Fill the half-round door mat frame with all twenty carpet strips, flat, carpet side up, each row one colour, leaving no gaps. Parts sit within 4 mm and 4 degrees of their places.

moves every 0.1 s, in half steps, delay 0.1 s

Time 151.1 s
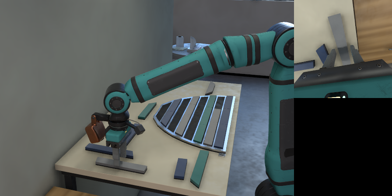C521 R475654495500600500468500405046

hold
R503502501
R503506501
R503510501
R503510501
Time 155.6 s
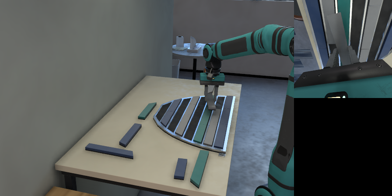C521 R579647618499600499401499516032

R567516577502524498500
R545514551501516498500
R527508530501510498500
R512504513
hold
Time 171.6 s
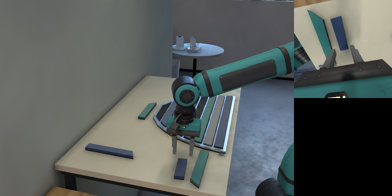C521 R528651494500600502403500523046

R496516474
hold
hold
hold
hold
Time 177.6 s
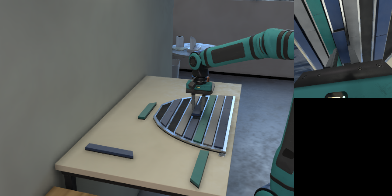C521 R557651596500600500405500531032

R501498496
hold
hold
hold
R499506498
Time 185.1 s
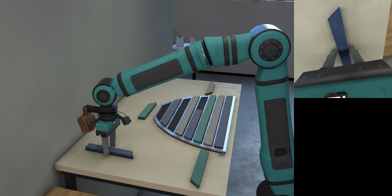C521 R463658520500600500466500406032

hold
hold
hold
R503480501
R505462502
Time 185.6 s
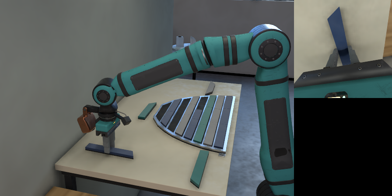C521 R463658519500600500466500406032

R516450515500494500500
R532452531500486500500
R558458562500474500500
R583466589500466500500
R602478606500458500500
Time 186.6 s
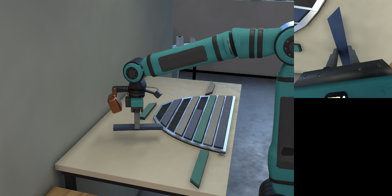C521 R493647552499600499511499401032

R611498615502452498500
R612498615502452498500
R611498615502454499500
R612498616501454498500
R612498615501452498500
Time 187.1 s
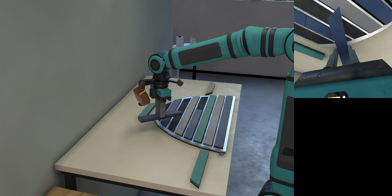C521 R517647577499600499546500411032

R612498616501452498500
R611498615503452499500
R611498615503454500500
R612500615503454497500
R610502616503454497500
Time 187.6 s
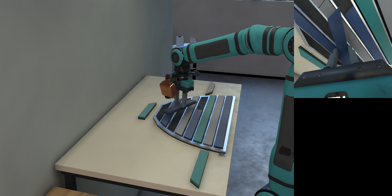C521 R542647603499600499575501434032

R608506613503454497500
R603510608502456499500
R590512591501462497500
R571516574501470497500
R547512547501480497500
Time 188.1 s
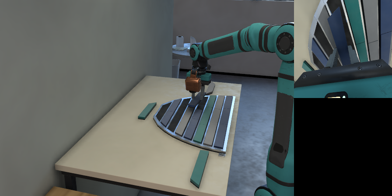C521 R564649626499600499592500462032

R528508528502488499500
R511502513
R504500505502498499500
hold
hold
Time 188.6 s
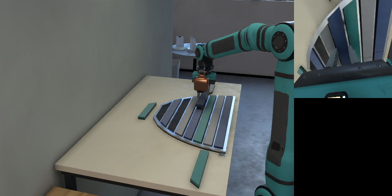C521 R569651632500600500595500469032

hold
hold
hold
hold
hold
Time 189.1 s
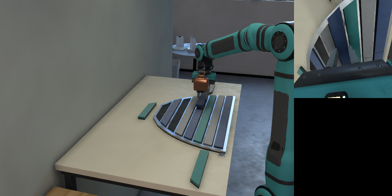C521 R569651632500600500595500469032

R500496494
hold
hold
hold
hold
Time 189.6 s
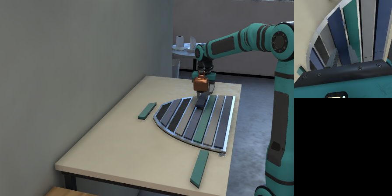C521 R569651631500600500595500469032

R501506497
R501514496
R501518496
R498512494
R498506494
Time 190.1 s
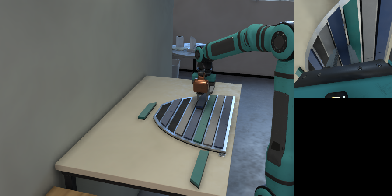C521 R569653631500600500595500469032

R499502492
R500500494
R501500496
R501502496
R501504497
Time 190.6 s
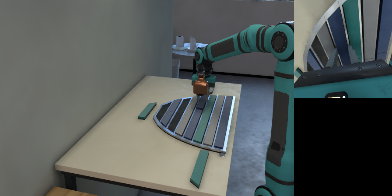C521 R569654630500600500595500469032

R501508497
R499510498
hold
hold
hold
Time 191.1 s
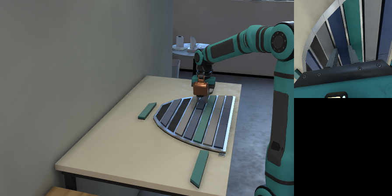C521 R568656630500600500595500469032

hold
hold
hold
hold
R501496497
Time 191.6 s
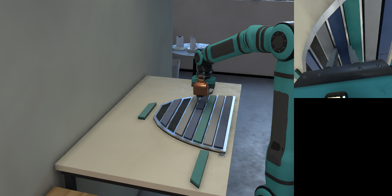C521 R568656630500600500595500469032

hold
hold
hold
R501498497500500500514
R499498498500500500507
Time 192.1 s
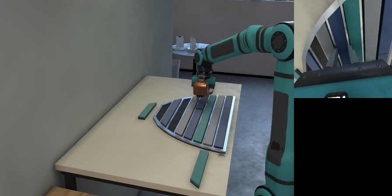C521 R569656630500600500595500469033

hold
R501498497
R501492497
R501480497
R499468492500500500507
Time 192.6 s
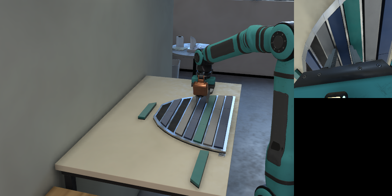C521 R568655630500600500595500469039

R496458476
R491458448
R486462412
R480472382
R477480365
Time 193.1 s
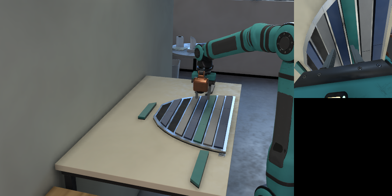C521 R567648620500600500595500469046

R476488356
R476494354
R476496354
R476498354
R476498356
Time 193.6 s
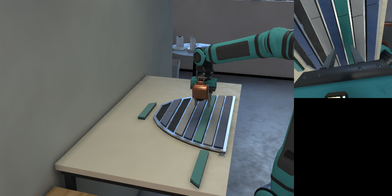C521 R561646589501600501595500469046

R476498356
R476498356
R475498354
R476498356
R477498358
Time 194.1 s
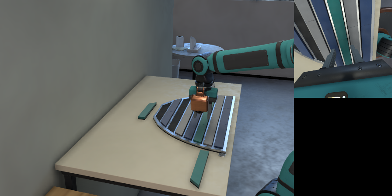C521 R555646557501600501595500469046

R478498362
R480500368
R479498372
R478500377
R479502377496502501500
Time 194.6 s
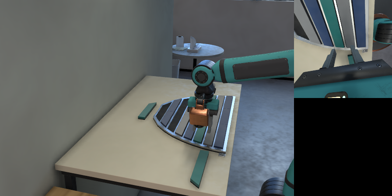C521 R550646527501600501595500469046

R479508378
R479516380
R481524386
R483532400
R485534418498500501500
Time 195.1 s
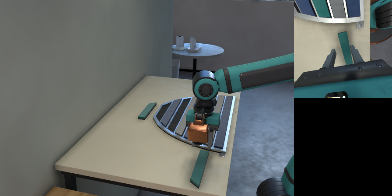C521 R546649501500600501595500468046

R490528444
R493518467
R497508484
hold
hold
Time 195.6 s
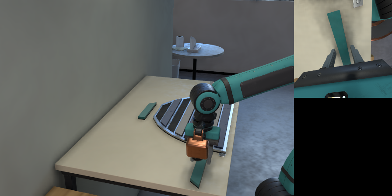C521 R544654492500600500595500468046

hold
hold
hold
hold
hold
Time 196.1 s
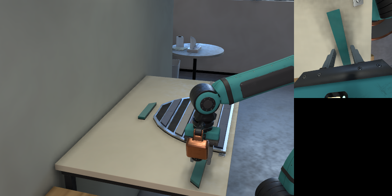C521 R544654491500600500595500468046

hold
R500500500
hold
hold
R502500499
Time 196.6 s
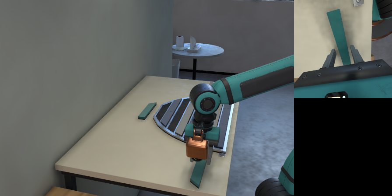C521 R544654492500600500595500468046

hold
hold
R503502501
R501506502
R501510502
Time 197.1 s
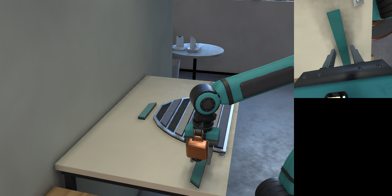C521 R544655492500600500595500468046

R500512500
R502512499
R502510499
R500506500
R500504500
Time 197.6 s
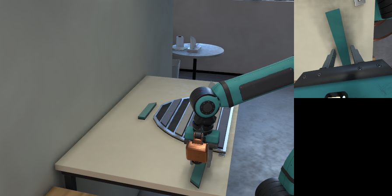C521 R544657492500600500595500468046

hold
hold
R502498499500500500460
R501498497500500500460
R501498497500500500460
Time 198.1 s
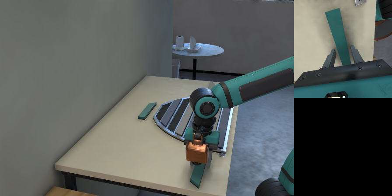C521 R544658492500600500595500468034

R502500499500500500490
R502498499500500500490
R502498499500500500490
hold
hold
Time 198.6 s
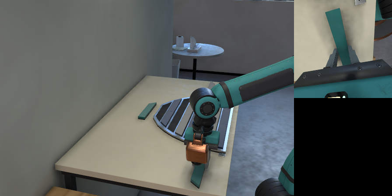C521 R544658492500600500595500468032

hold
hold
R500482500
R501464502
R498452518
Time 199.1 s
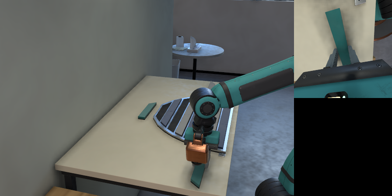C521 R544657492500600500595500468032

R494452540
R491462573
R485470600
R484480621
R481486631
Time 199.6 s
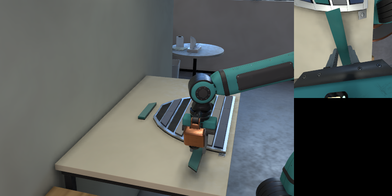C521 R542648505500600499595500468032

R481492637
R478498642504498499500
R478498647
R478500649
R479500648
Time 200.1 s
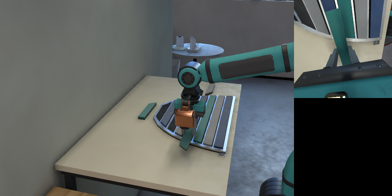C521 R537647536500600499595499469032

R479502648
R480504645
R482508643
R483514628
R486518606
